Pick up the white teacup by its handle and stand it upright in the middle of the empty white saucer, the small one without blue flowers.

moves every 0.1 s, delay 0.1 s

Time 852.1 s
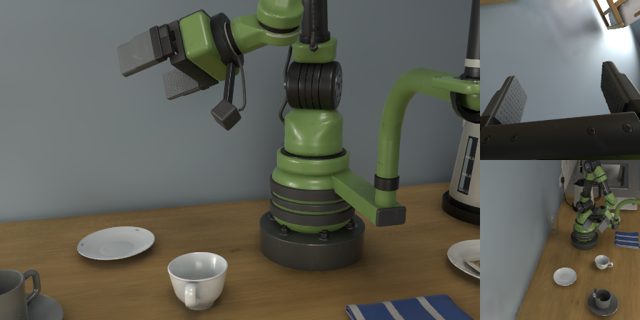C515 R468515410409535524463460416094

hold
R500509500498501496500
R500524500496502489500
R502542500491504480500
R505558499487506473500
R511567498481510468500
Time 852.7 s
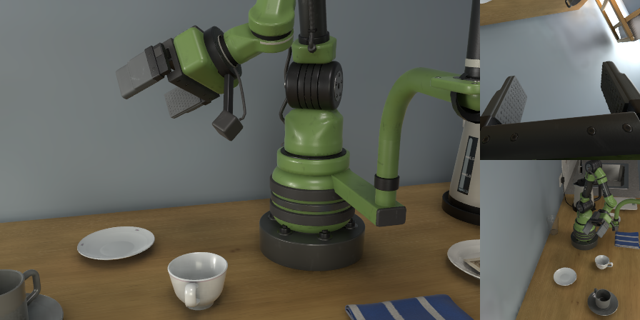C515 R468525410416550523454461420094

R518570496477514465500
R523567493472519464500
R527561488469523465500
R527553483466526467500
R525544478465528469500
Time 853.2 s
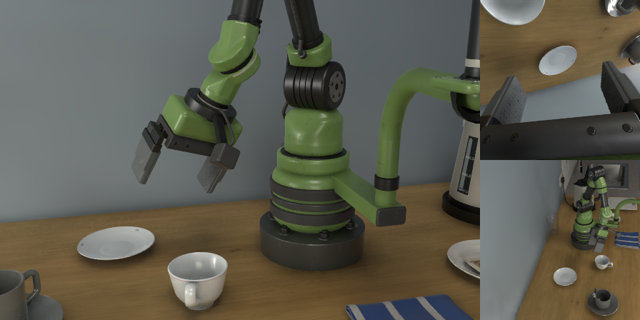C515 R476554407458590512419469451094

R520534476466528473500
R513524476469527478500
R508515479474524483500
R504509483479520487500
R501505488486513491500
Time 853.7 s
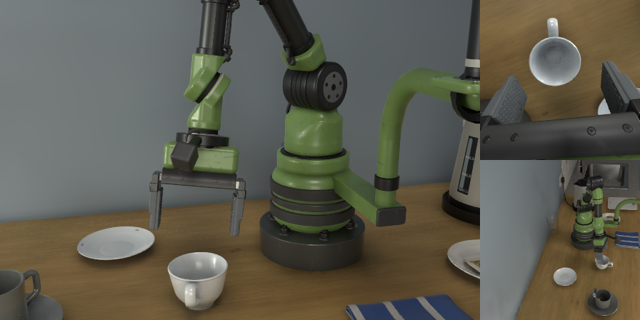C515 R483566398490597478401490498094

hold
hold
R500500500499500500500
hold
hold
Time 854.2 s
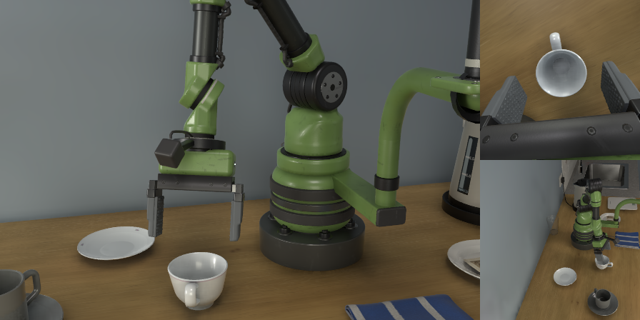C515 R483567395494595470400496508094

hold
R499506488496501500460
R498512475491501499460
R497520465485501498463
R496524463483501498500
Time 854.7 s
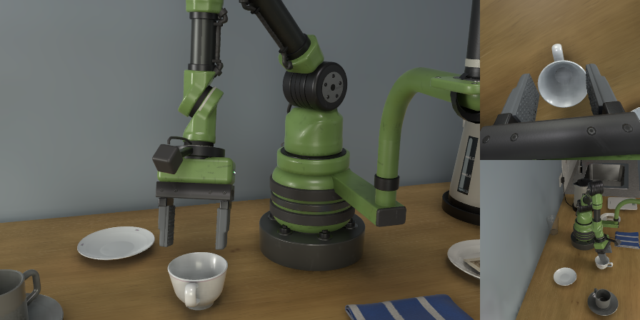C515 R483569390494593464400497509054

R497527469486501499500
R498526477
R499522487
R499516494
R499509498
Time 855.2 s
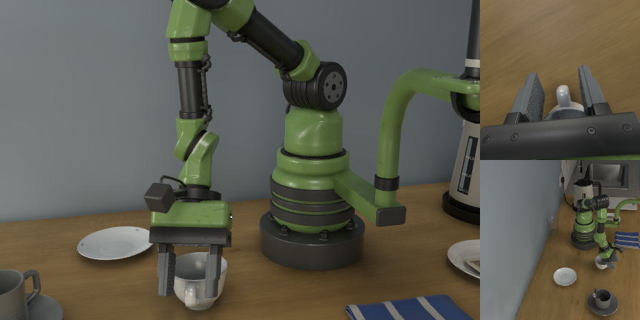C515 R482580380495587451400500510044

R500504499
hold
hold
hold
R500500500500500500460
R500500500500501500460
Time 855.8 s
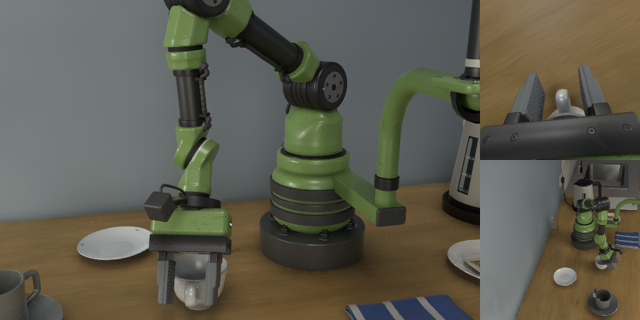C515 R482582379495587450400500510044

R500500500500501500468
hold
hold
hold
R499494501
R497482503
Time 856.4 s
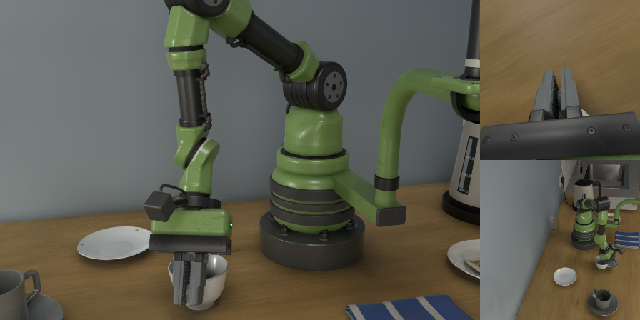C515 R482582379494587450401500511007

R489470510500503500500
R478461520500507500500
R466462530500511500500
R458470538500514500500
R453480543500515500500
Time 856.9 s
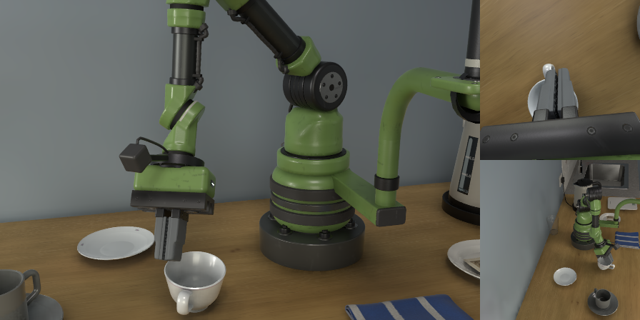C515 R474568386491587451402500519000

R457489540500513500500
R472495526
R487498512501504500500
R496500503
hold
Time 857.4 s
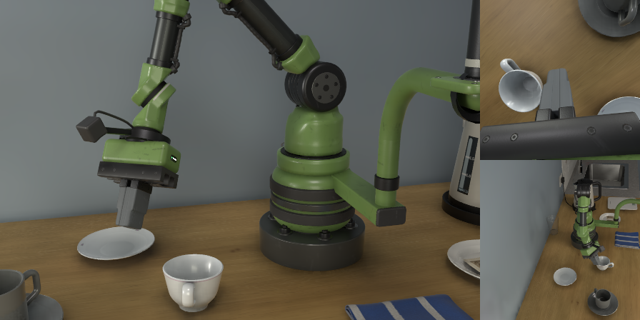C515 R461564398484587453405500532000

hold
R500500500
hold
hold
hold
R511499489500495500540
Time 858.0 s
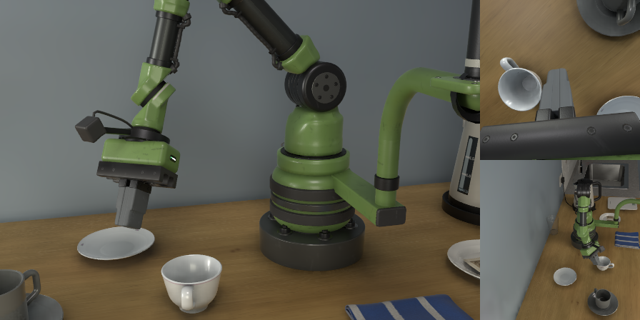C515 R460564399484587453405500532000

R523500477500489500540
R533504467500483500539
R537511463499480500500
R538522461499481500500
R537532463499484500500
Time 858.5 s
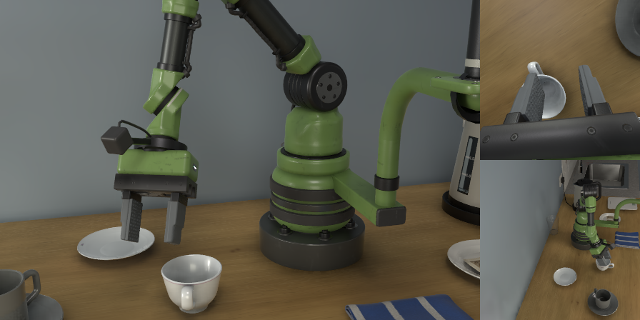C515 R471566387493587451401500514045

R529536472500490500500
R519534482
R510527491
R504519496
R501511498
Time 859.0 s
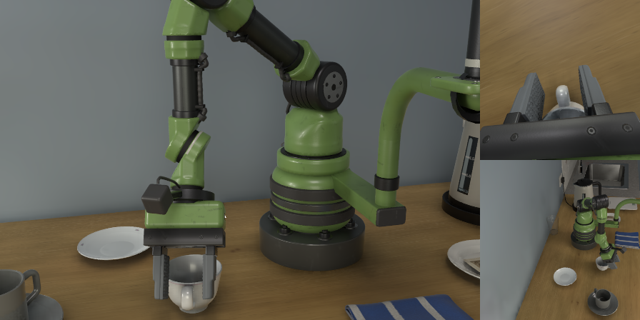C515 R481580378499587450400500502045

hold
hold
hold
hold
R500500500500500500460
R500500500500500500460
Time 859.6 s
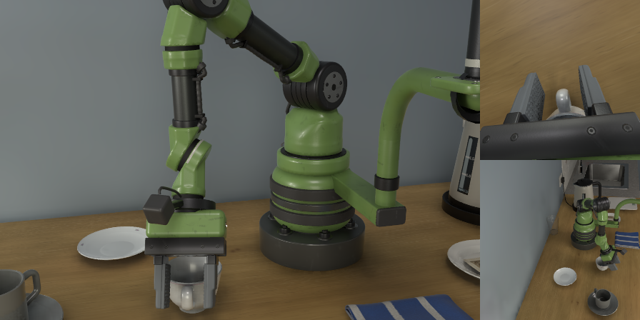C515 R481582377499587450400500502045

R500500500500500500463
hold
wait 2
R499493502
R497482504
R490470510500503500500
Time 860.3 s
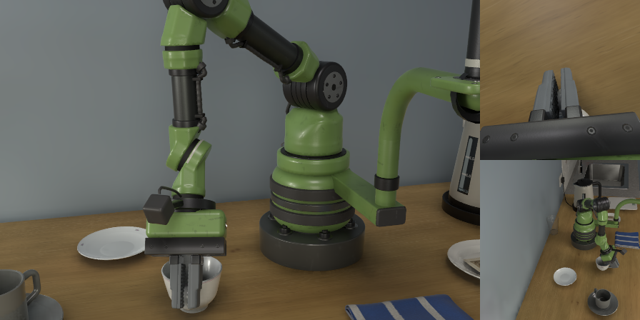C515 R481581377499587450400500502007

R479461519500508500500
R468462530500511500500
R459470538500514500500
R454480544500514500500
R452488547501515500500
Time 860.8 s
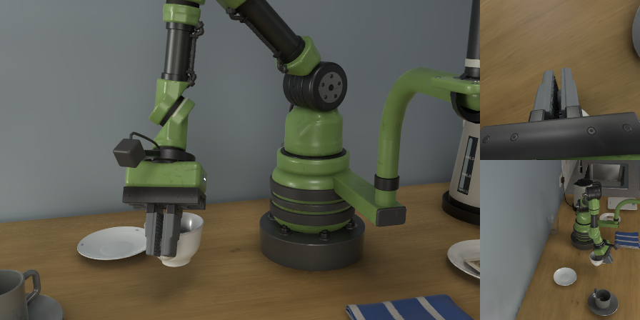C515 R472567386494586450401500513007

R452494549501515500500
R451499549501515500500
R452504549501515500500
R452509549501515500500
R456515545500515500500
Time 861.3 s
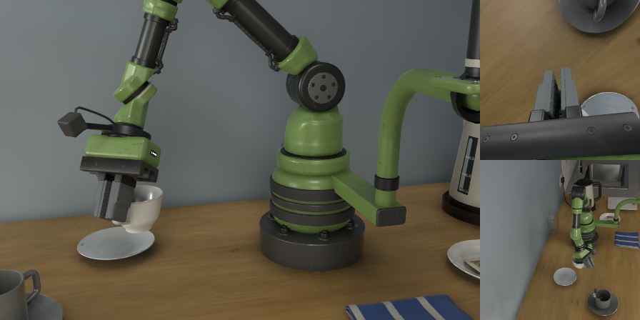C515 R451564407483586453406501534007

R463521538500514500500
R473524528500511500500
R483524517501507500500
R491520509501504500500
hold
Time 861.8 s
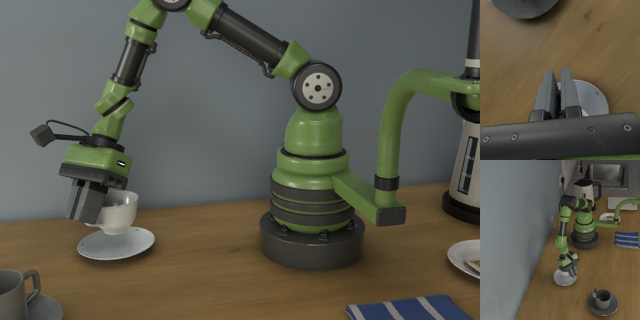C515 R436572422475586456414501550007

hold
hold
hold
R501506500
R501510500
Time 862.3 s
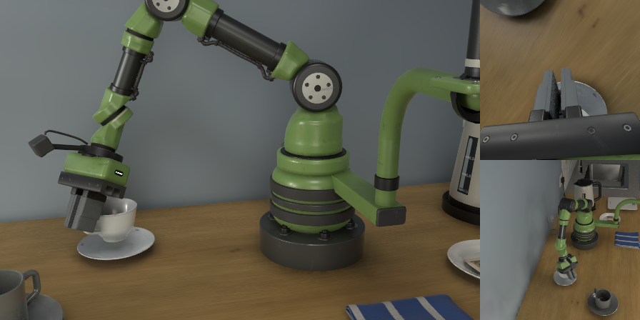C515 R435575423475587457414500552007

R501513500
R501512500
R500509500
R500506500
hold
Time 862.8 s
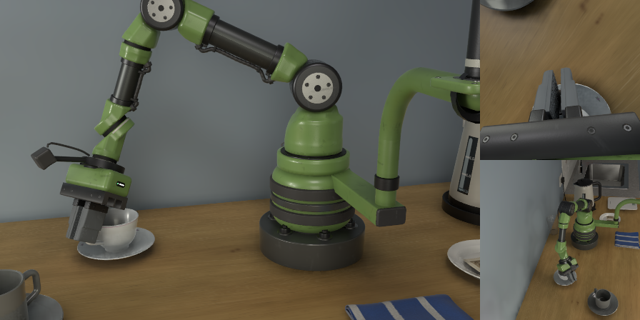C515 R435580423475587457414501552007

hold
hold
R500501500500500500540
R500501500500500500540
R500501500499500500532
hold
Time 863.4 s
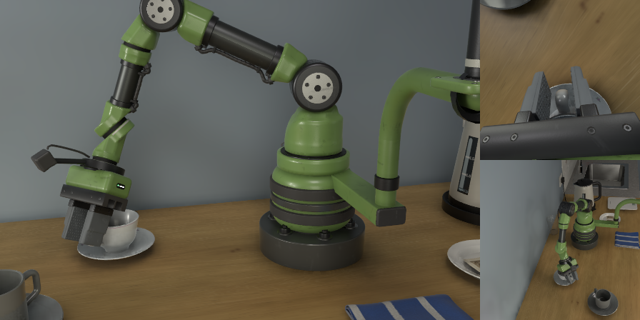C515 R436581423475587458414500552039

hold
hold
R501493501
R502481503
R505465509
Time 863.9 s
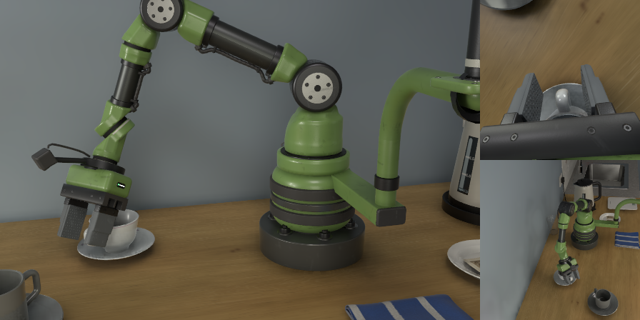C515 R436580423475587457414501552049

R510451516
R513445521
R515449524
R513462520
R508479512
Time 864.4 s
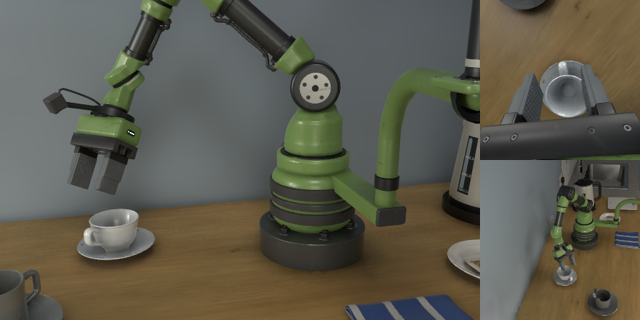C515 R440559431474586457414500552049

hold
hold
hold
hold
hold
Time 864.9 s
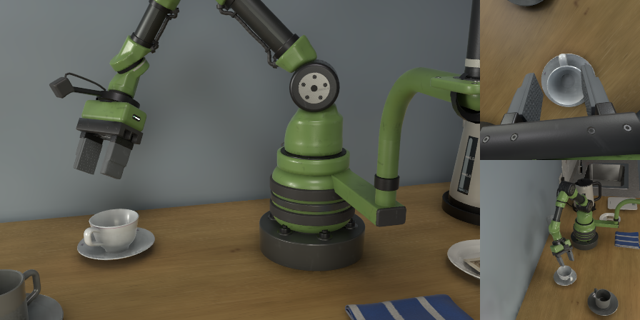C515 R441556433475587457414501552049

hold
hold
hold
hold
hold
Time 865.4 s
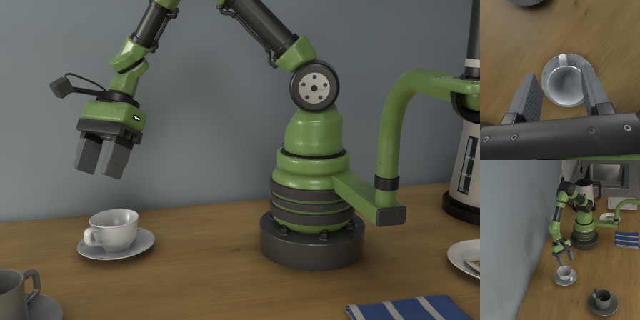C515 R441556433475587457414501552049

hold
hold
hold
hold
hold
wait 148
done
